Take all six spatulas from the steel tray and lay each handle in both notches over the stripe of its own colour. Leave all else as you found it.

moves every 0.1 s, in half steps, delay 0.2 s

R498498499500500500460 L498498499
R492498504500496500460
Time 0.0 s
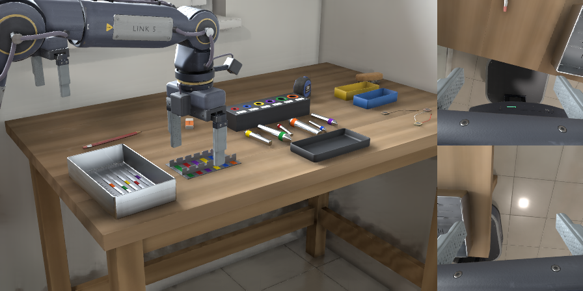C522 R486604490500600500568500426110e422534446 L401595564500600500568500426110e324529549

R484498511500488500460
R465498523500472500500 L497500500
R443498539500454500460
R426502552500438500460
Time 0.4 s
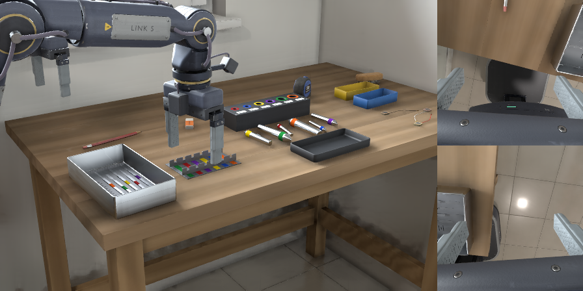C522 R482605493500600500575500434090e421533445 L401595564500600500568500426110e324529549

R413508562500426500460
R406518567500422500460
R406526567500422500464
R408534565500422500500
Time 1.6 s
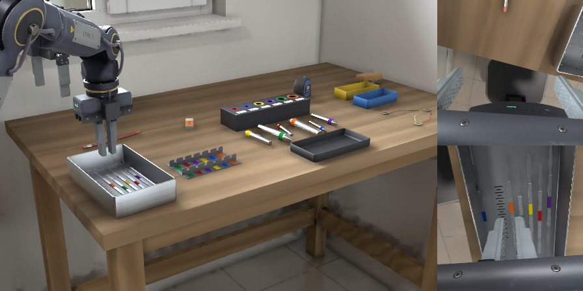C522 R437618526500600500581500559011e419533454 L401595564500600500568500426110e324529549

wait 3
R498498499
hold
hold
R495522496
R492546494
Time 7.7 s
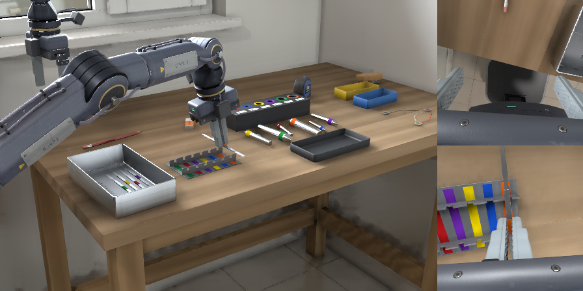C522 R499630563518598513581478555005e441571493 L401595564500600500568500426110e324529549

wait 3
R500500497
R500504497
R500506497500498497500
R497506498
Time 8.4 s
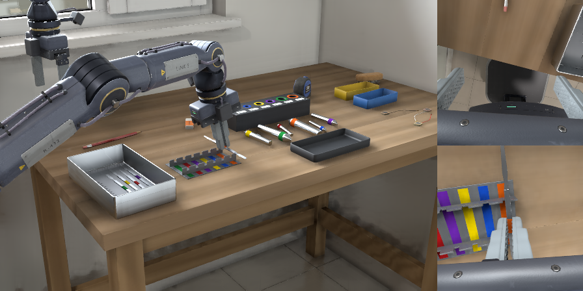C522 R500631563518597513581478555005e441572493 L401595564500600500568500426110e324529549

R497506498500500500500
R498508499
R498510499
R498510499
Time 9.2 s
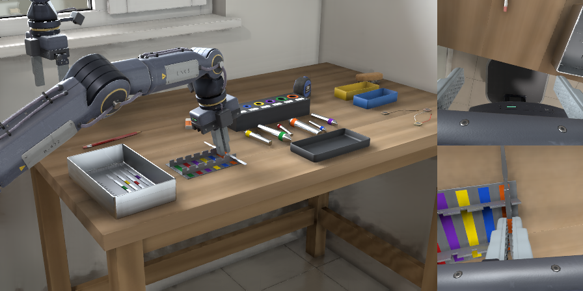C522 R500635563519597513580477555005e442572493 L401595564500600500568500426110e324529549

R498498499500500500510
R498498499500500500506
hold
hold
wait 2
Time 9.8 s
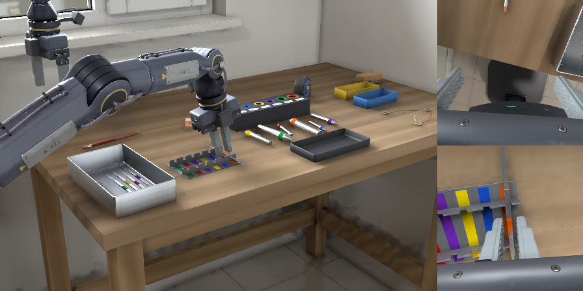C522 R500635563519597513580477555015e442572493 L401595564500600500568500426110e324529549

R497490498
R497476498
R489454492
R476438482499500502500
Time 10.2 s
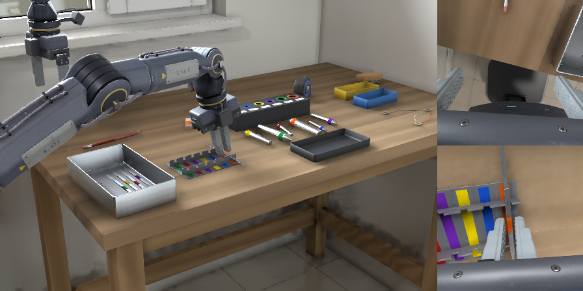C522 R500633563519597513580477555011e441571493 L401595564500600500568500426110e324529549

R453440467496498505500
R427460450495498506500
R408482435494498508500
R402494428493498510500
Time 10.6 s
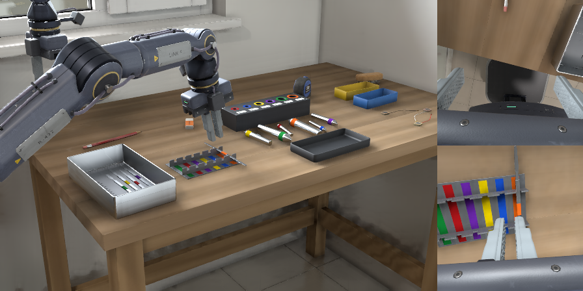C522 R490622556516598511580481556011e438558485 L401595564500600500568500426110e324529549

R397498424493500510500
R396498426494500511500
R396500426493498512500
R397500427492498511500
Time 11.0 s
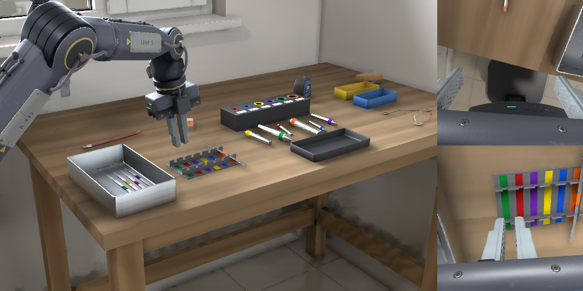C522 R472621543511599507581487557011e432546473 L401595564500600500568500426110e324529549

R402500431492498511500
R410500437493498510500
R429502448494498508500
R454504468
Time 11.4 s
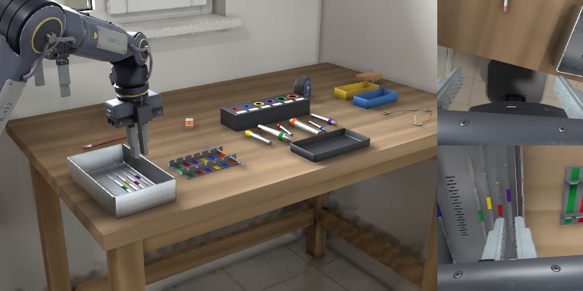C522 R451622528504600502581496559011e424536459 L401595564500600500568500426110e324529549

R476504485498500503500
R489502494
hold
hold
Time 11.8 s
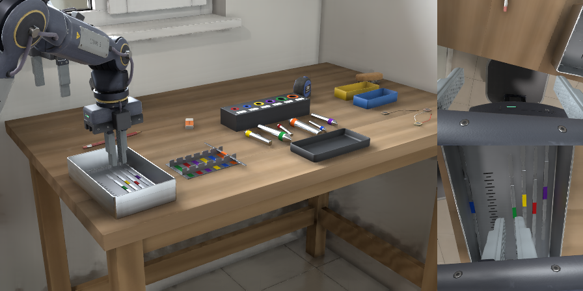C522 R443622522501600500581499559011e420533453 L401595564500600500568500426110e324529549

R499514502
R499532502502500501500
R498546499
R498550499
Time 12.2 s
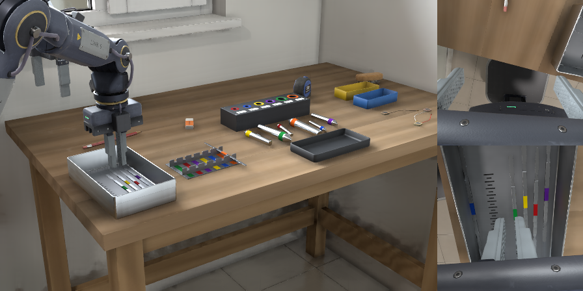C522 R443625522500600500581500559011e421533454 L401595564500600500568500426110e324529549

R497544500
R498532499
R498520499
R498514499
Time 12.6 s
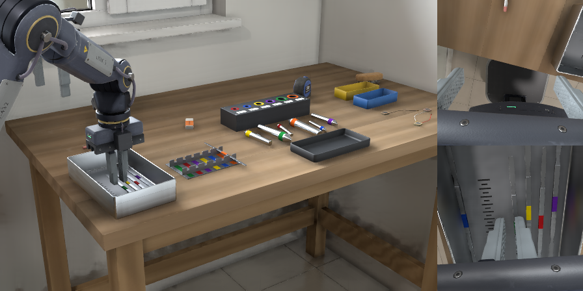C522 R443635522500600500581500559011e424536457 L401595564500600500568500426110e324529549

R495508496
R492506494
R489506492
R486506489
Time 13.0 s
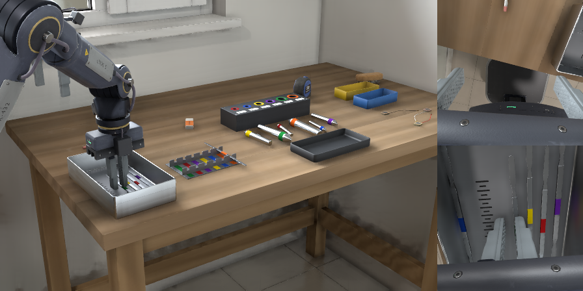C522 R443636522500600501581499559012e424536458 L401595564500600500568500426110e324529549

hold
hold
hold
R497500498
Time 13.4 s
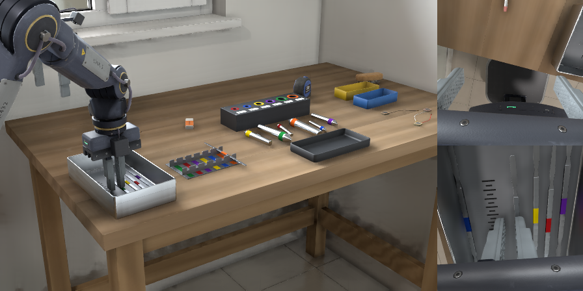C522 R441636521501600501581499559012e423535457 L401595564500600500568500426110e324529549

R500494500
R508492499
R515494496
R515498496
R512502497
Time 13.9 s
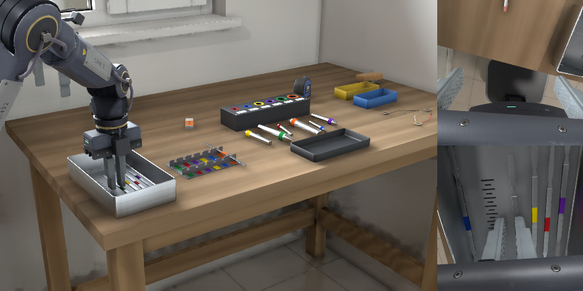C522 R442636521500600500581500559011e424536457 L401595564500600500568500426110e324529549

R505504496
R501506498
hold
R498502499
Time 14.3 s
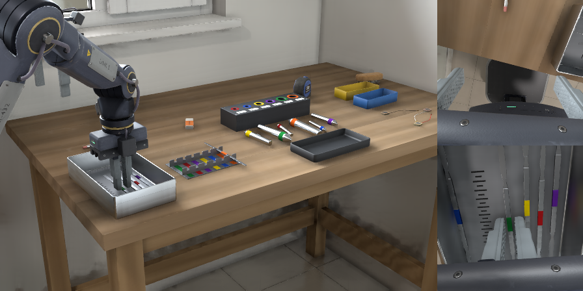C522 R445636520500600500581500559011e425536457 L401595564500600500568500426110e324529549

hold
hold
R497498500500500500496
hold
hold
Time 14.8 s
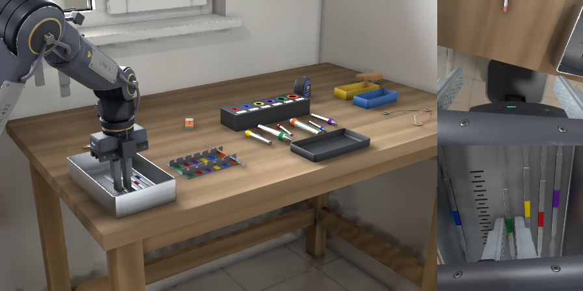C522 R445637520500600500581500559011e425536457 L401595564500600500568500426110e324529549

hold
hold
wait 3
R498500499500500500497
hold
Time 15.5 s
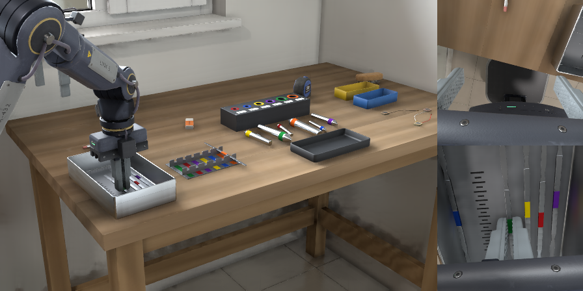C522 R445637521500600500581500559006e425536457 L401595564500600500568500426110e324529549

R500496500
R508484506500500500504
R519466515
R542440534500502500500
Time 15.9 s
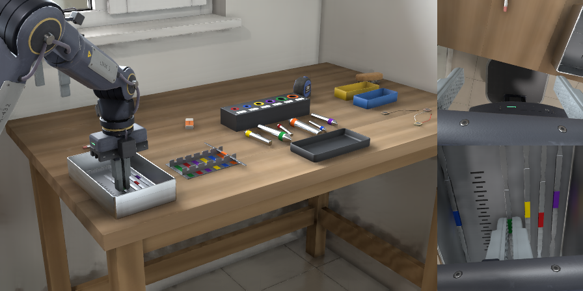C522 R445636521500600500581500559005e425536457 L401595564500600500568500426110e324529549

R562424554
R578440569500502500500
R587470574
R587512571500504497500
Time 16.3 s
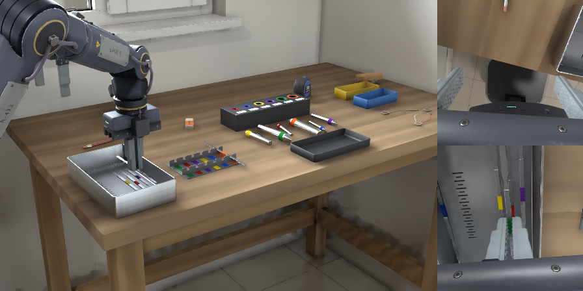C522 R453625528499600500581500558005e426538460 L401595564500600500568500426110e324529549

R574544561
R550552543501502498500
R529542525
R513522510
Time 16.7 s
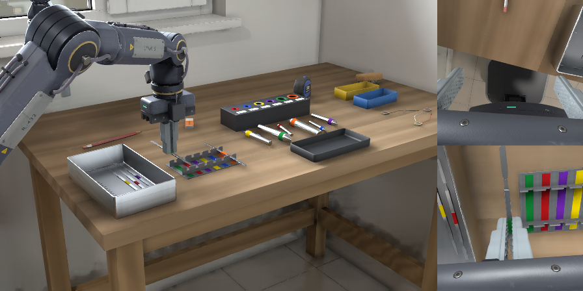C522 R471626543500600500582500557005e435549475 L401595564500600500568500426110e324529549

hold
hold
hold
R498502499
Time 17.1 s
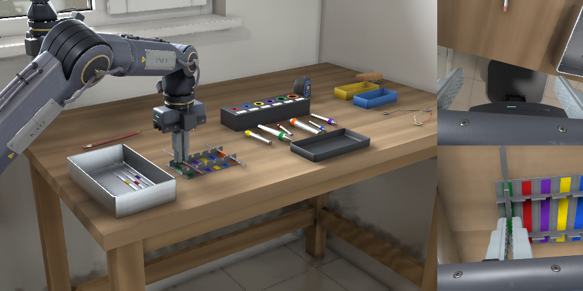C522 R475632546500600500582500557005e437554480 L401595564500600500568500426110e324529549

R497504500
R497506500
R498508499
R498510499
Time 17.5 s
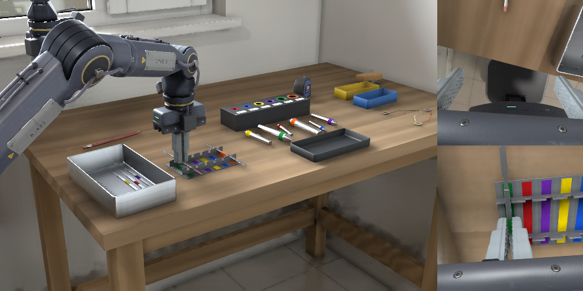C522 R475633546500600500582500557005e437554480 L401595564500600500568500426110e324529549

R498510499
R498506499
hold
hold
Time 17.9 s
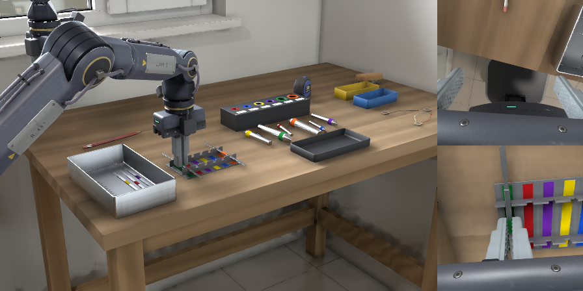C522 R475635546500600500582500557005e438555480 L401595564500600500568500426110e324529549

R498498499500502500510
R498498499500502500506
R498498499500500500500
hold
hold
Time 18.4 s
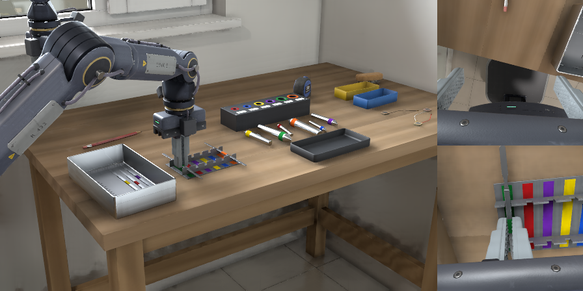C522 R475635546500600500583500556005e438555480 L401595564500600500568500426110e324529549

hold
R498496499
R498484499
R492466497
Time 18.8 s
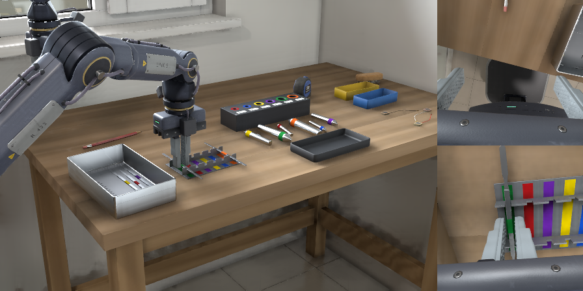C522 R475635546500600500583500556011e438555480 L401595564500600500568500426110e324529549

R477444487
R458434476e479460464
R435448463
R420472457
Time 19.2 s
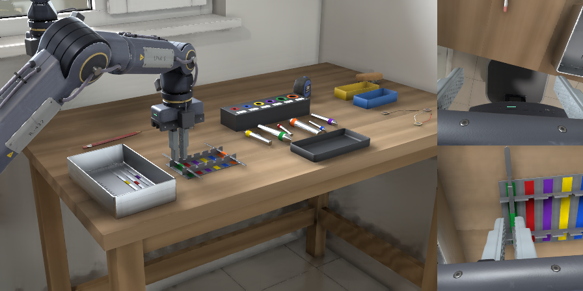C522 R473629545500600500583500556011e436552478 L401595564500600500568500426110e324529549

R411488452
R410496449
R421500455
R434500465
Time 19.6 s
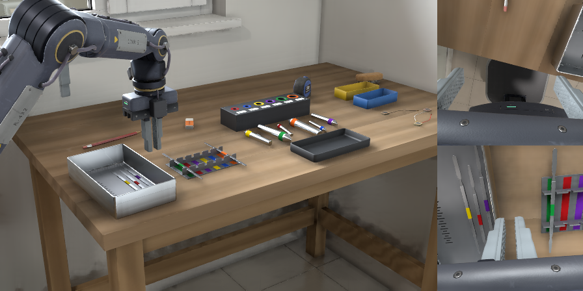C522 R458621537500600500583500556011e429541467 L401595564500600500568500426110e324529549

R459504479
R480504487
R492504494
hold
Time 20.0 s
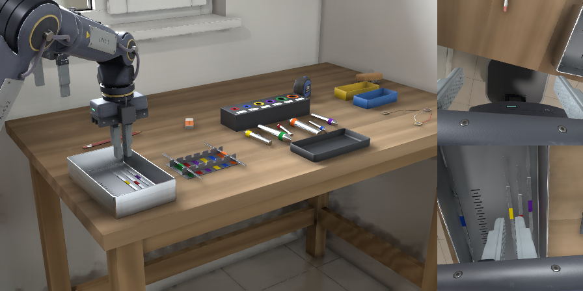C522 R444622529500600500583500556011e423535458 L401595564500600500568500426110e324529549

hold
hold
R500514500
R498530499500498500500
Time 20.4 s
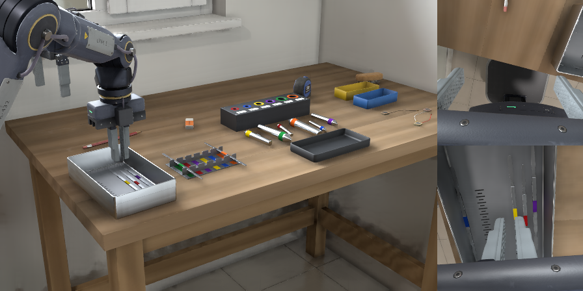C522 R443623529500600500583500556011e423535458 L401595564500600500568500426110e324529549

R498544499500496500500
R498548499
R498542499
R498532499
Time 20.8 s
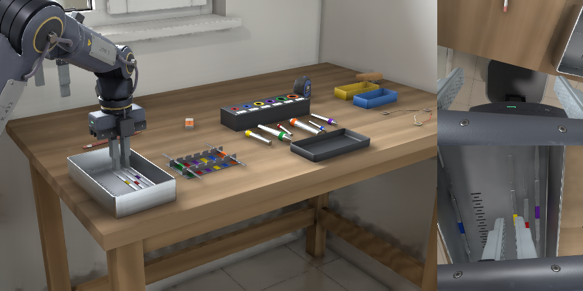C522 R443630529500600500582500558011e424536460 L401595564500600500568500426110e324529549

R498522499
R498514499
R495506496
R492504494
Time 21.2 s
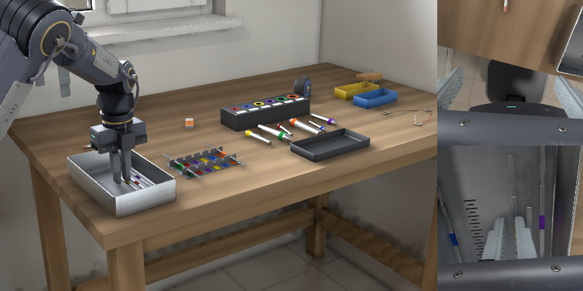C522 R443636529500600500582500558011e426538463 L401595564500600500568500426110e324529549

R489504492
R487504490
hold
hold
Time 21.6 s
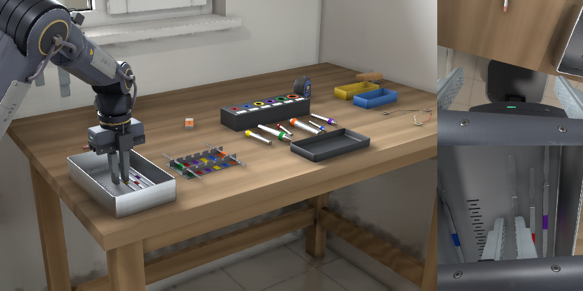C522 R442636528500600501582499558012e426538462 L401595564500600500568500426110e324529549

hold
R497500498
R500494500
R508492499
R515492496
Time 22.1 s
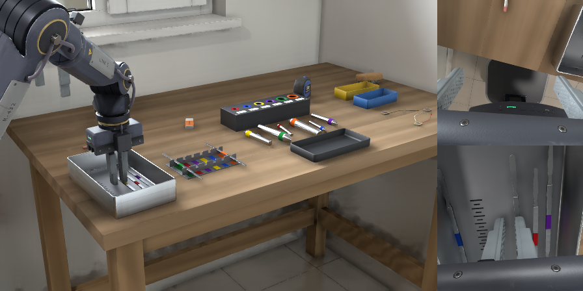C522 R442636527500600501582500558011e425538462 L401595564500600500568500426110e324529549

R515498496
R512502497
R506506499
R501506498
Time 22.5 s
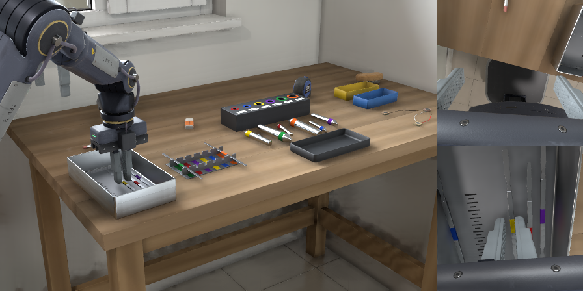C522 R444635527500600500582500558011e426538461 L401595564500600500568500426110e324529549

R498504499
hold
hold
hold
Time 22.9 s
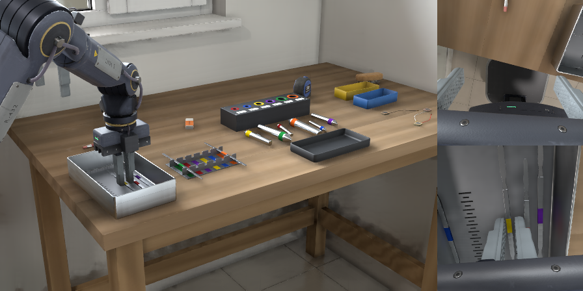C522 R445637527500600500582500558011e427538462 L401595564500600500568500426110e324529549

R498498499500500500496
hold
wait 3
R498500499500500500497
hold
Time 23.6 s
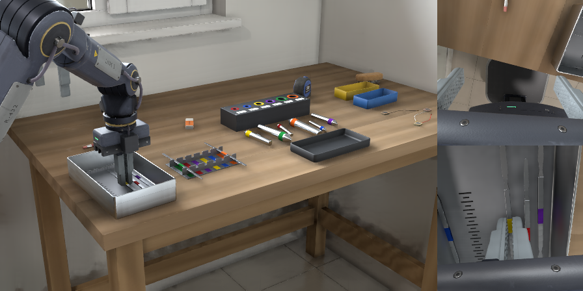C522 R445637527500600500582500558006e427538462 L401595564500600500568500426110e324529549

hold
R500490500500500500504
R505476504
R520452513501500498500
R541430526
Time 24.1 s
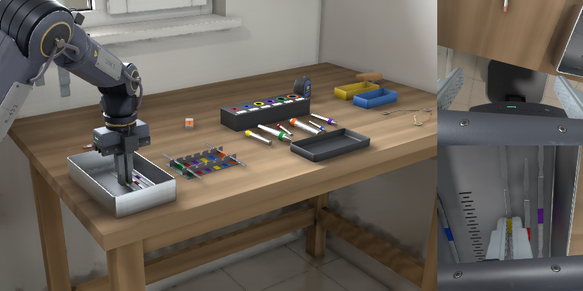C522 R445636527499600500582500558005e427538462 L401595564500600500568500426110e324529549

R563426540500500497500
R578450552500502497500
R589472558502502497500
R591490559
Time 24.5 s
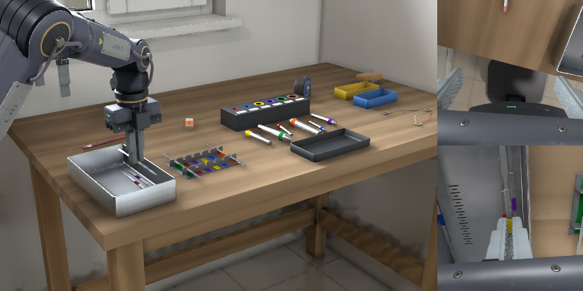C522 R453624532500600500582499558005e427539463 L401595564500600500568500426110e324529549

R591498559502500497500
R592504560502502494500
R584520554
R573542546502500497500
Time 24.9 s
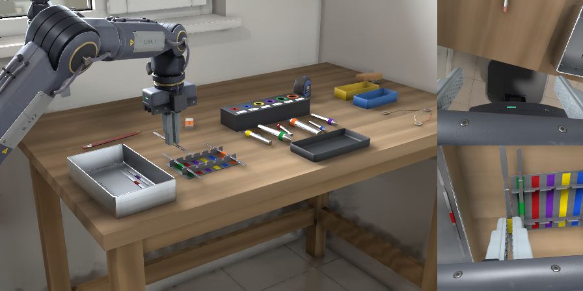C522 R473620545501600501582498557005e435550476 L401595564500600500568500426110e324529549

R553554533502500497500
R528546519
R510530507
hold
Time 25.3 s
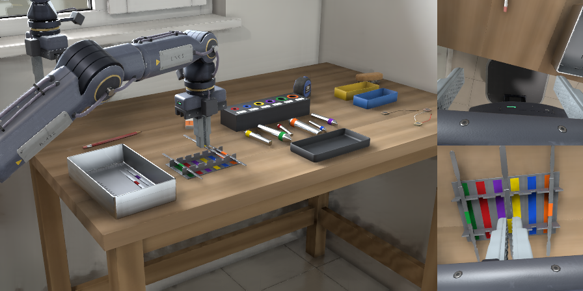C522 R489628555503600502583496556005e440566490 L401595564500600500568500426110e324529549

hold
hold
R498502499
R498506499
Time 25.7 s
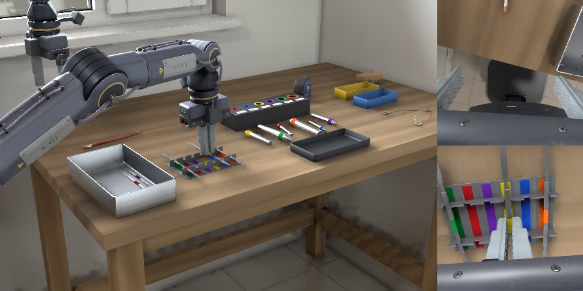C522 R490632556504600503583495556005e441568491 L401595564500600500568500426110e324529549

R498508499
R498508499
R498508499
R498510499
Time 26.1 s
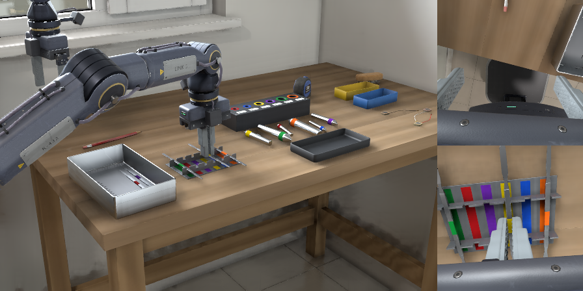C522 R490633556504600503583495556005e441569491 L401595564500600500568500426110e324529549

R498508499
hold
hold
R498498499500500500510
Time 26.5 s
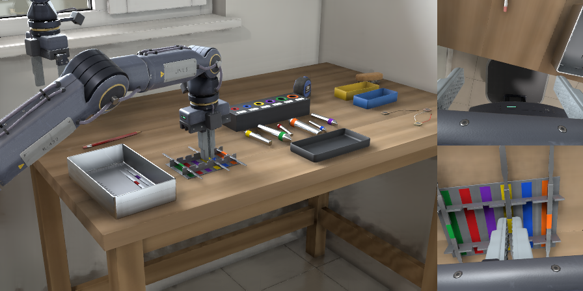C522 R490635556504600503583495556005e441569491 L401595564500600500568500426110e324529549

R498498499500500500506
hold
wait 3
R498496499
R497484498
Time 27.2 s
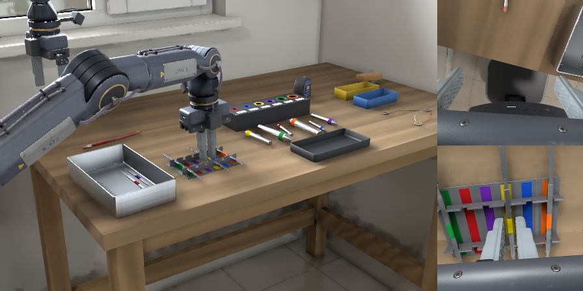C522 R490635556504600503583495556011e441569491 L401595564500600500568500426110e324529549

R492466494
R476444485
R458434473499500502500
R435448456
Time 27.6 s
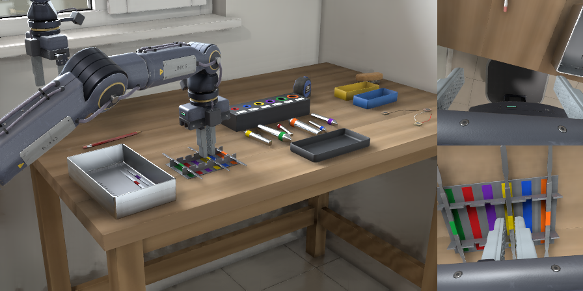C522 R490632556504600503583495556011e441568491 L401595564500600500568500426110e324529549

R418474446498500503500
R410490439
R410496439498500503500
R409498438499500504500
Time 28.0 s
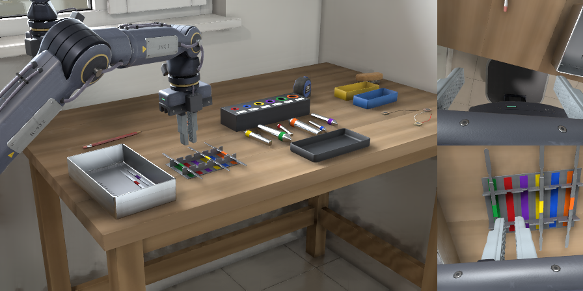C522 R477622547503600502583496556011e436552479 L401595564500600500568500426110e324529549

R409498438499498504500
R420500447498498503500
R436502459498500503500
R458504473
